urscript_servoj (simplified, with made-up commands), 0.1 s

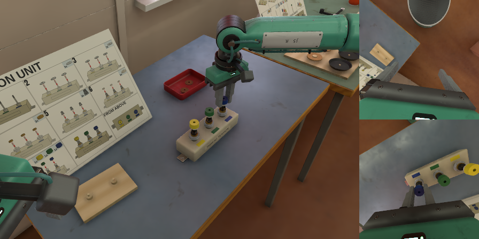R joints 66 105 -66 112 -85 88 -128, 371 -610 102, 1 0 -100, 69 73 0, 24. L joints 115 12 -88 85 -65 99 -104, 537 -40 306, 0 0 -100, 0 100 0, 110. Torso joints 571. Base. Camera 326 34 636, 20 -70 -69, -97 -24 -3
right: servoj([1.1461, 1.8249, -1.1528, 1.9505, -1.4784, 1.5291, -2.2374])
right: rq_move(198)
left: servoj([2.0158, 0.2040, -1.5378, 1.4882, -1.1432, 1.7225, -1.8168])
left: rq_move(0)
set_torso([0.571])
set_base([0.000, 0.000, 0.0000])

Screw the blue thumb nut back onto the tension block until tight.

right: servoj([1.1714, 1.8271, -1.1737, 1.9538, -1.4831, 1.5287, -1.7670])
right: rq_move(222)
